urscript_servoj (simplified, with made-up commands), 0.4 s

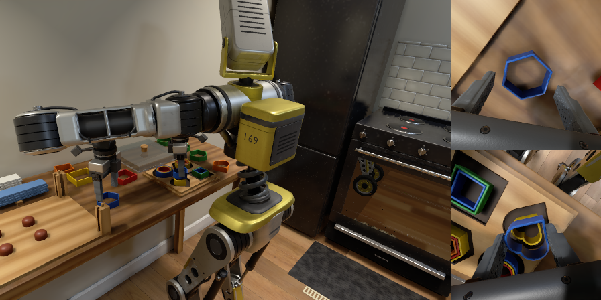R joints 68 8 -91 112 -107 97 56, 265 26 68, -7 -7 -100, -74 67 0, 53. L joints 81 74 -104 126 74 -73 87, 324 290 54, 1 0 -100, 54 -84 0, 81. Torso joints 417. Base. Camera -483 687 588, 59 -71 -39, -74 -67 10
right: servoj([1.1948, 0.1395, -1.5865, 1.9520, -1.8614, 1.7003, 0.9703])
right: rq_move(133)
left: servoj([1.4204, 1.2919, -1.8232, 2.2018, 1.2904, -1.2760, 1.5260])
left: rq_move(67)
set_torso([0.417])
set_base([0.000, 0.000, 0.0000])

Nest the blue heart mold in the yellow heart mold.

right: servoj([1.1607, 0.1498, -1.6282, 1.9246, -1.9119, 1.6593, 0.9547])
right: rq_move(143)
left: servoj([1.3607, 1.2573, -1.8464, 2.1594, 1.2341, -1.2175, 1.5415])
set_base([0.000, 0.000, -0.0001])
